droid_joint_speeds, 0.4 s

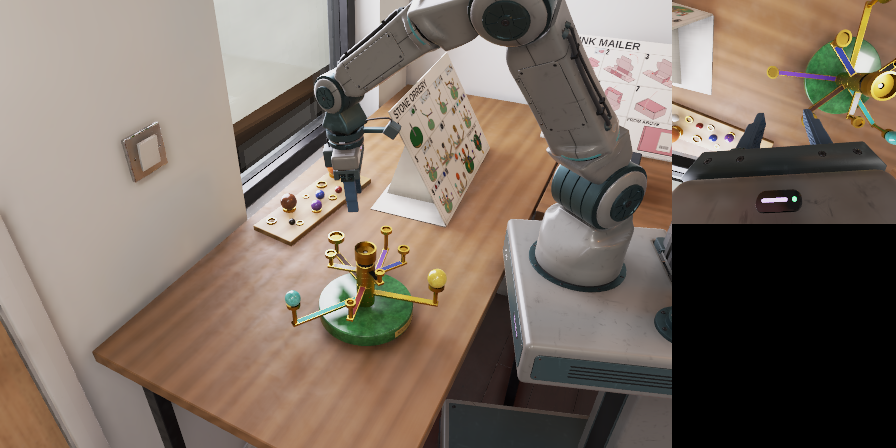R joints -35 30 -55 114 25 55 -35, 476 -68 175, -10 -3 -99, -5 100 -3, 54. Torso joints 570. Base. Camera 338 831 758, 16 -80 -58, -98 -17 -3

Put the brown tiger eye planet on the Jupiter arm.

[0.66, 0.55, 0.15, -0.73, 0.40, 0.20, 0.07, 0.51, 0.000, 0.000, 0.000, 0.000]
